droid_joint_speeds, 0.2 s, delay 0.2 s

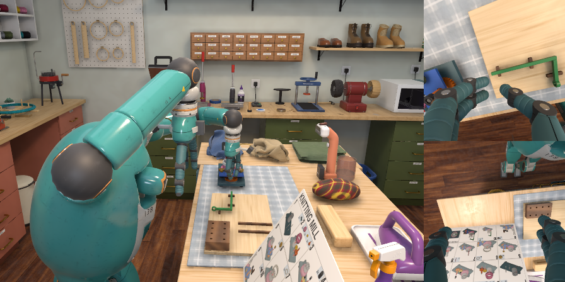R joints 118 88 -58 117 130 -112 -23, 306 -257 1219, 0 0 -100, 0 100 0, 126, tips 0 -75 146, 12 74 147, -12 74 147. L joints 73 75 -46 119 -87 103 -48, 403 276 998, 1 7 -100, -31 -95 -7, 15, tips 0 17 145, 12 -16 146, -12 -16 146. Torso joints 468. Base. Camera 435 -989 1540, -9 95 -30, 100 9 1

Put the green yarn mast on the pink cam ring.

[0.00, 0.00, 0.00, 0.00, 0.00, 0.00, -0.01, 0.00, 0.000, 0.000, 0.000, 0.000, 0.000, 0.000, 0.000, 0.000, 0.000, 0.07, -0.49, -0.20, -0.07, -0.18, -0.06, -1.59, 0.86, 0.000, 0.000, 0.000, 0.000, 0.000, 0.000, 0.000, 0.000, 0.000, 0.000, 0.000, 0.000, 0.00]
